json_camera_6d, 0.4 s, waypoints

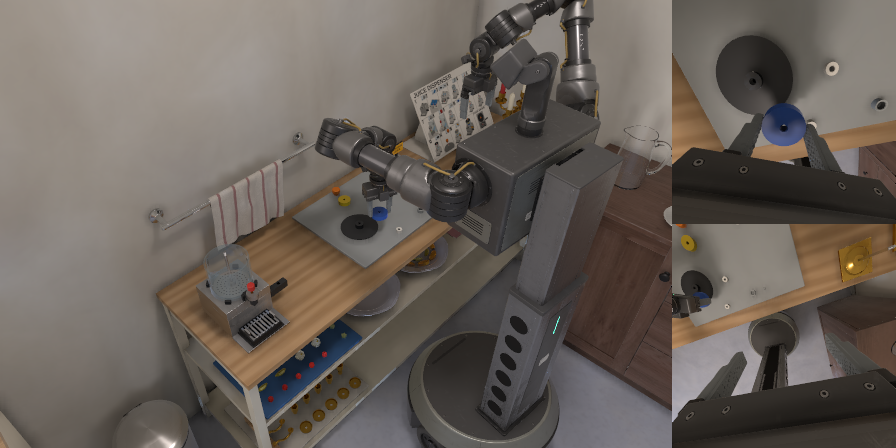R 450 -371 1776, 4 75 66, 79 -43 44, 110. L 151 -46 1924, 4 75 66, 95 -24 21, 57. Base. Camera 2094, -4 -75 -66
{"right": {"position": [0.450, -0.371, 1.776], "rotation": [-0.618, -0.504, 0.604, 0.785, -0.432, 0.444], "gripper": 0.110}, "left": {"position": [0.151, -0.046, 1.924], "rotation": [-0.311, -0.621, 0.719, 0.949, -0.237, 0.206], "gripper": 0.057}, "base": [0.000, 0.000, 0.000]}

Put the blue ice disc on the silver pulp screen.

{"right": {"position": [0.451, -0.371, 1.776], "rotation": [-0.618, -0.504, 0.603, 0.785, -0.432, 0.443], "gripper": 0.110}, "left": {"position": [0.036, -0.024, 1.826], "rotation": [-0.611, -0.505, 0.610, 0.791, -0.430, 0.436], "gripper": 0.052}, "base": [0.000, 0.000, 0.000]}
